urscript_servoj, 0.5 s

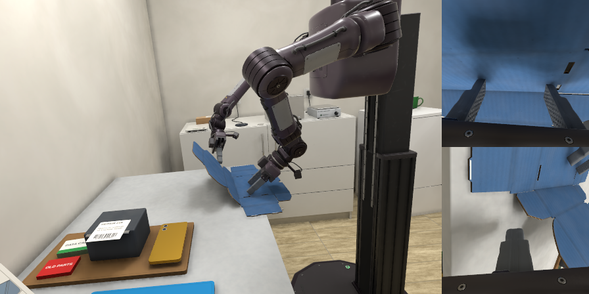R joints 78 53 -120 78 -21 43 114, 495 -198 869, 1 77 -64, -27 62 74, 0. L joints 77 16 -138 113 -17 -76 148, 386 38 838, 73 -11 -68, 15 99 0, 71. Torso joints 805. Base. Camera 462 923 1227, 2 -97 -26, -100 1 -10
servoj([1.3561, 0.9269, -2.0913, 1.3690, -0.3590, 0.7440, 1.9830]) # right
rq_move(255) # right
servoj([1.3402, 0.2819, -2.4113, 1.9746, -0.2936, -1.3236, 2.5753]) # left
rq_move(90) # left
set_torso([0.805])
set_base([0.000, 0.000, 0.0000])

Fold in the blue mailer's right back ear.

servoj([1.3313, 0.9528, -2.0593, 1.5396, -0.3663, 0.5290, 2.0101]) # right
rq_move(254) # right
servoj([1.3295, 0.2833, -2.4126, 1.9576, -0.2978, -1.2929, 2.5732]) # left
set_torso([0.804])
